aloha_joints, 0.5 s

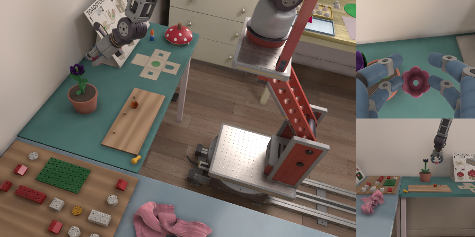R joints -33 53 105 61 -30 62, 770 274 208, 70 -7 -71, -9 -100 1, 33, tips 18 -24 147, 18 24 147, -18 26 147, -18 -26 147. Torso joints 601. Camera 236 1086 938, 13 -64 -76, -95 -29 8
[-0.571, 0.933, 1.831, 1.057, -0.527, 1.080, 0.26, 0.018, -0.024, 0.147, 0.018, 0.024, 0.147, -0.018, 0.026, 0.147, -0.018, -0.026, 0.147, 0.601]

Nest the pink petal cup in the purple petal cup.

[-0.627, 0.877, 1.690, 1.293, -0.407, 0.722, 0.26, 0.018, -0.025, 0.147, 0.018, 0.025, 0.147, -0.018, 0.020, 0.145, -0.018, -0.020, 0.145, 0.601]
